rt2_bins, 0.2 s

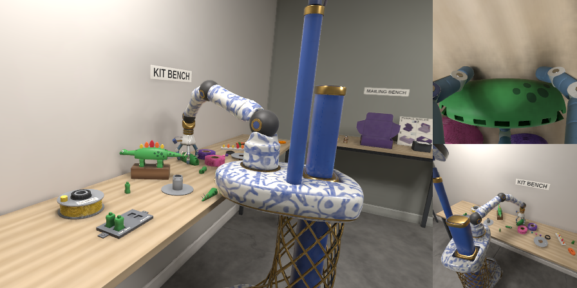R 494 -411 20, 0 0 -100, 37 -93 0, 92, tips 0 -54 147, 47 27 147, -46 27 147. Base. Camera 30 1058 434, 19 -96 -20, -98 -21 6

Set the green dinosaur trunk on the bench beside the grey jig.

0 128 128 128 128 128 128 132 128 137 128 119 123 128 139 122 128 128 128 128
